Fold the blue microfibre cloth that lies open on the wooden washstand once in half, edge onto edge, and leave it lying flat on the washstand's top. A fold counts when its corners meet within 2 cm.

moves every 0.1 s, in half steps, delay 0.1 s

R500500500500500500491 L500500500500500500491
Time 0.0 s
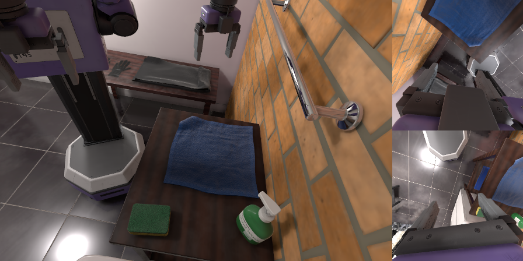C549 R429569333500600500594500534094e346514345 L520575389500600500406500467094e439502400

R509504496502506499500 L505504490499498498500
R523512493507516495491 L512510471497494497484
R548524486512532491500 L523520444493486494500
R571536479518550485491 L536530415490478491492
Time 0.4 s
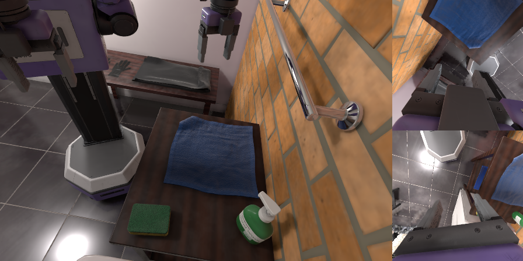C549 R431570333501600502596498529076e347515345 L521576386502600499406501465075e439503399

R588546472521560483500 L545538396487474488500e529526452
R594550472524566480500 L549542389486472486500e531532447
R577542476519554484500e538556472 L540534409487478490500e524528456
R546526486e518550469 L522520446e514516475
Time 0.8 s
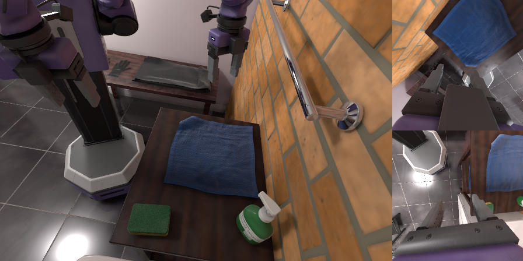C549 R445577328513598512599487494067e355523340 L529582369509599493413504451067e444506393

R519510495504514494500e503546464 Le505506491
R504500500e495546465 L500500496497498497500
R501498502499502498493e496548467 L499498498499498498493
R521512494504516494500e508554471 L511510474496492495500
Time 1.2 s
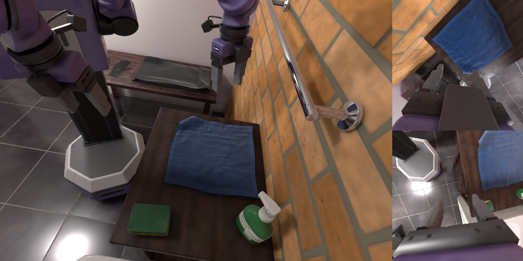C549 R449579328518597513598485484067e357531335 L530584365511599491415505448063e446508389

R552532484513538489500 L529526437493484492500
R577550476519556484500 L541542407489478489500
R590560471525564482500 L548552393487474488500
R592564472524568480500 L549554389484472487500e530554445
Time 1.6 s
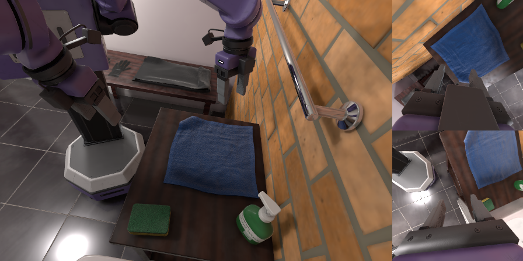C549 R458585325527595516590481462060e360540331 L535588354516598488420506440060e448512386

R589566474524568480500 L548556391484472487500
R585568475524568478500 L546558392484472487500
R583570476524568478500 L545562394485472484500
R581576477524568478500 L545566394485470484500
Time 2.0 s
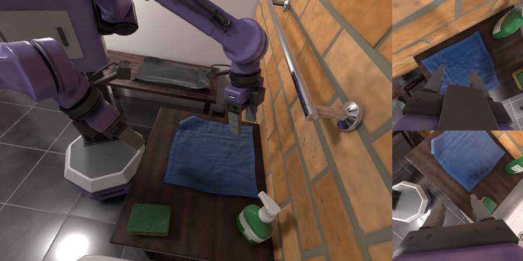C549 R473596320544589515566480428060e366551331 L543598336525595484432506427060e454521377

R579580478524568480500 L543572397485470484500
R573584478524570480500 L543578402483472485500e529594454
R569588479524570478500 L541582407483472485500e528602457
R560590483522566479500 L537586414484472487500
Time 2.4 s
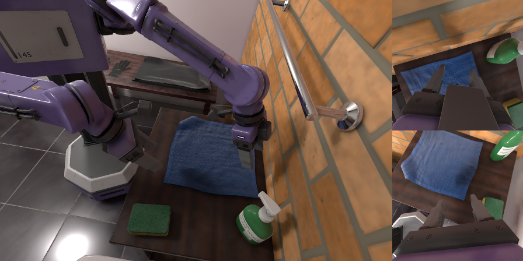C549 R486610317558581507530487405060e372562333 L551610319536591481446505416060e459535368

R552588486520564479500 L532590423486474486500
R539576489518552485500 L524580441487478488500
R528558494515540488500 L516562459490484491500
R514534497508524493500 L508538477493490494500
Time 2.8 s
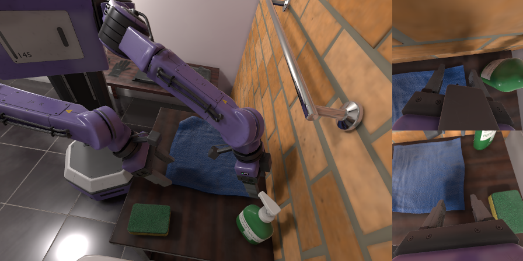C549 R494624314566575494495497400060e376572336 L556624307545587481459501409060e464552363

R506516500502512495500
hold
hold
hold
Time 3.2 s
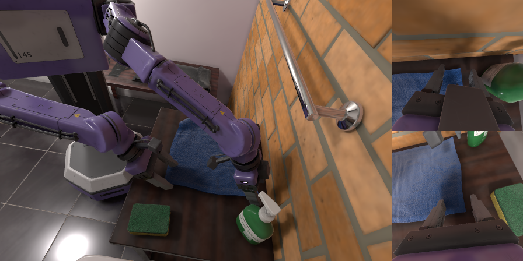C549 R495627314568573491487500401060e377575338 L557628305548586480462500408060e465557363

R502516499500500500477 L507514497499502496477
R504528499499502498500 L510526494498502494500
R504532499 L510532494
R504526499 L507526495499500496500
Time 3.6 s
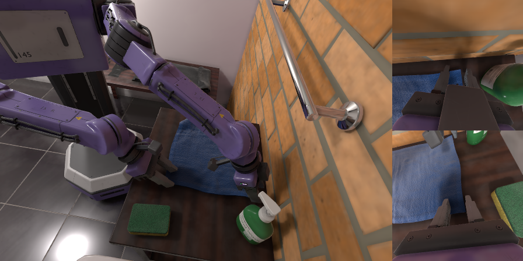C549 R496630314568573490486500401037e378576339 L558630304549585479461500408037e466559363

R500516500499500498500 L504514499
hold
hold
hold
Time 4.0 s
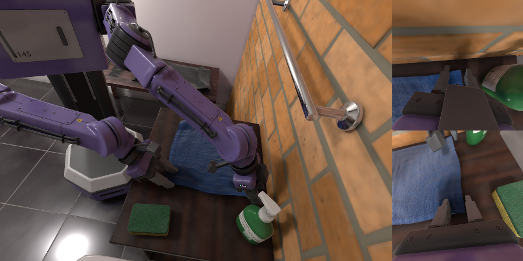C549 R496631314570571490486500401037e378578339 L558632304551584479461500408037e466561363

R501510502501500504484 L502510499501500502484
R501508504501500504463 L503506501501500502463
R502506499 L501506502
hold
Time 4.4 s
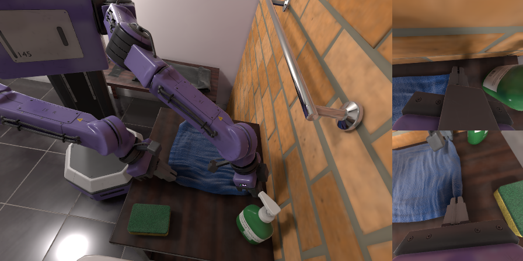C549 R496631314569571490486500401003e378578339 L558631305551584479461500408003e466561363

R500506500 L501506502
R501506502
L501504502
R501502502 L501502502
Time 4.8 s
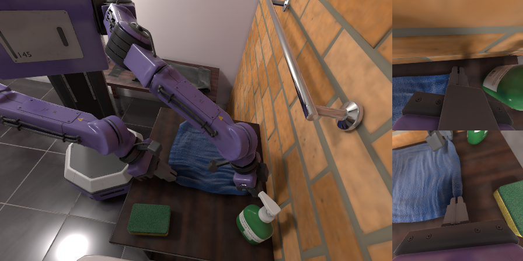C549 R496631314569572490486500401003e377577339 L558631305550584479461500408003e466560363

R501492502 L501492502
R499480503 L499478503500500500500
R497456503 L497454503500498500500
R494432502 L494432502500496500500e481468501
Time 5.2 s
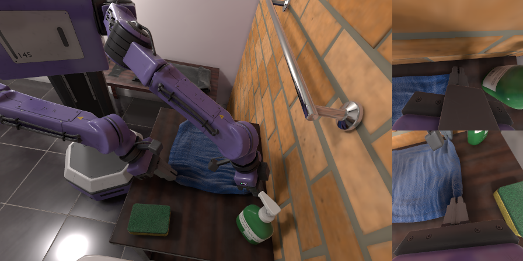C549 R496629315569572490486500401003e377576338 L558630305550584479461500408003e465559363

R490414497 L491412499500492500500e481466501
R488404492 L488402492500492500500
R486406475 L488402475500490500500
R487412460 L487410460502492499500
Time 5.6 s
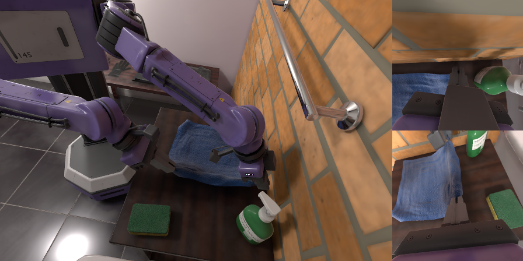C549 R495615314569572490486500401003e375569335 L557615304551584481465500406003e462553363

R489436455 L489434455502492499500
R492460458 L491460461
R495484472 L496482474
hold
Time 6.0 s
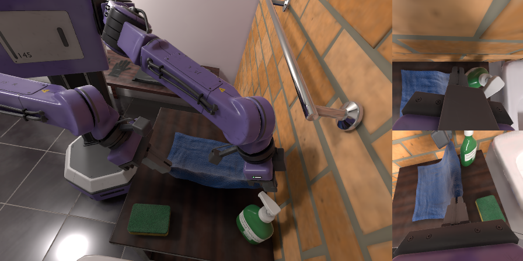C549 R493604307569572490486500401003e374564335 L555604297552584484469501405003e465552364

R499498496
hold
hold
hold
hold
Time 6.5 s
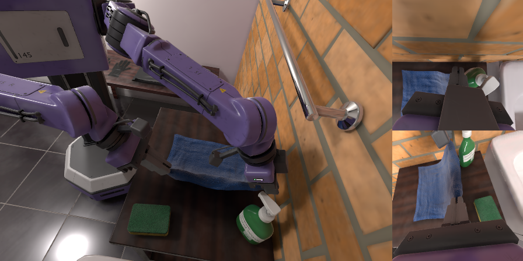C549 R493604306569572490486500401003e374564335 L555604296552584483469500405003e467553364

R500500504 L500500504
R502500521 L502500521500496500500
R506500543 L506500543500494500500
R511508571 L509508574500492500500
R514518596 L513518598500490500500e448466494
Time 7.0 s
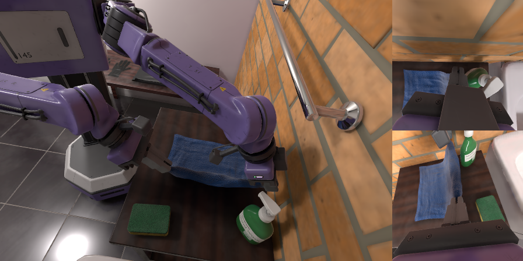C549 R493604309569572490486500401003e374564334 L555604299552584484470500405003e465551364

R515532610 L514534613500488500500
R514546613 L515546615500486500500
R514560606500498500500e517500515 L515560610500486500500
R513568600 L514568602502486499500
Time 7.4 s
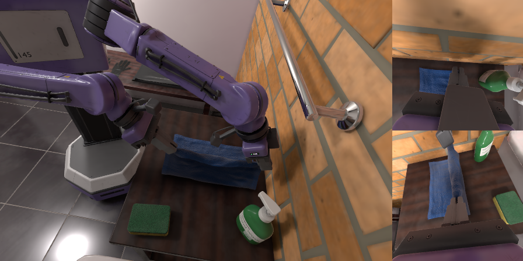C549 R495609326569572490486500401003e374562335 L558609316553584486476500403003e457545363

R513570587 L511572588502488499500
R509566572 L509568574502488499500
R507558555 L507562557
R503550542 L506552543500492500500
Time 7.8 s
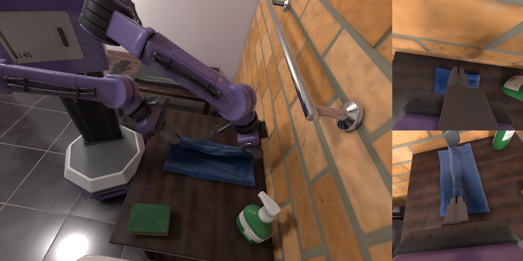C549 R498620341569572490486500401003e378564338 L560620332554584490483500402003e456545363

R502538527 L503540531
R503526518 L501526519
L500514511500496500500
R500506504
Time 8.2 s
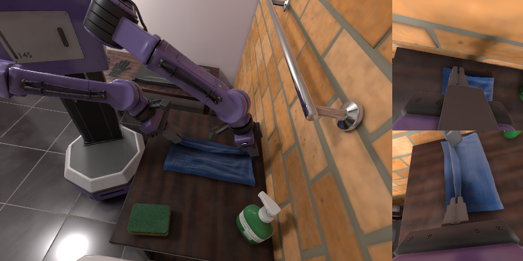C549 R498627347569572491486500401003e380567340 L561628338554584492486500401003e458546363

hold
hold
hold
hold
R500498500500500500526 L500500500500500500527
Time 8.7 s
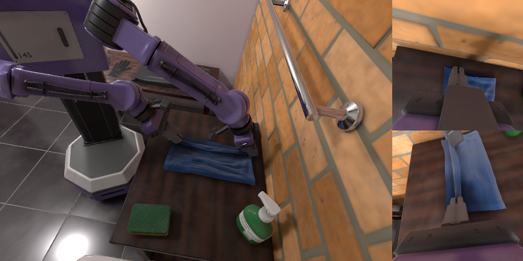C549 R498628347569572491486500401003e380567341 L561629339554584493487500401003e458547363

hold
hold
R500500500
R500496500500500500530 L500494500500500500530
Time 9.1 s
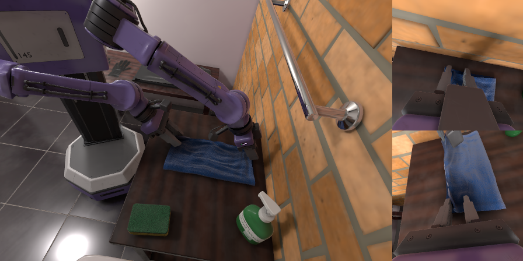C549 R498628347569572491486500401029e380567341 L561629339554584493487500401030e458547363

R500484500 L500482500
R498464501500500500535 L498464501500500500535e490486502
R494436500 L495436504e483472505
R488412503 L490412508e473460508
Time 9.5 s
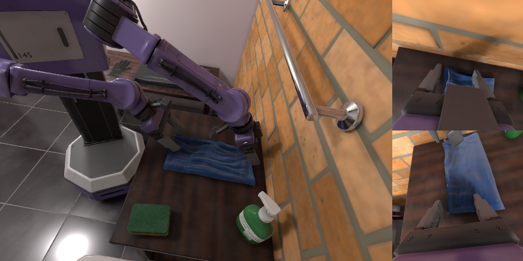C549 R499626347569572491486500401090e380566340 L561626338554584493487500401091e457546364

R474392506 L481392516e463446515
R463388510 L471388524e455436522
R453400512 L462400530e456428530
R455424511 L462424530e464432534
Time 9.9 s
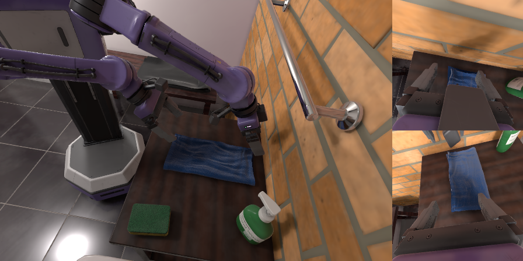C549 R495610348569572490486500401094e376556338 L558610341554584493487500401094e452537366

R469456508 L474456521
hold
hold
R502500499
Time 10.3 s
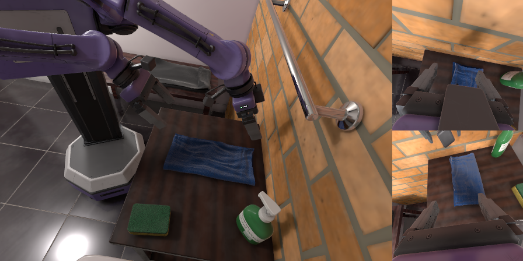C549 R489600350569572490486500401094e371549335 L553600345554584493487500401094e447529370

hold
hold
hold
hold
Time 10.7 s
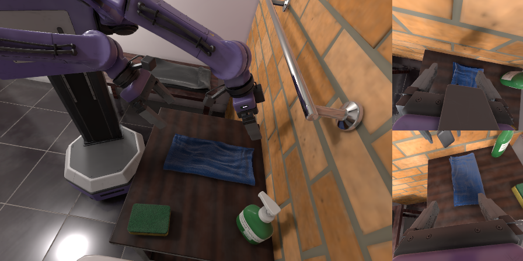C549 R489600350569572491486500401094e371549335 L554600345554584493487500401094e447528370

hold
hold
hold
hold
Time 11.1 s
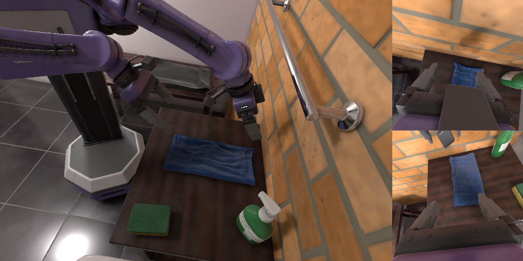C549 R489600349569572491486500401094e371549335 L554600345554584493487500401094e447529370

hold
hold
hold
hold
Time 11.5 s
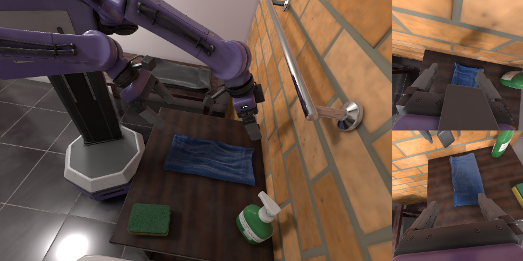C549 R489600349569572491486500401094e371549335 L554600345554584493487500401094e447529370

done
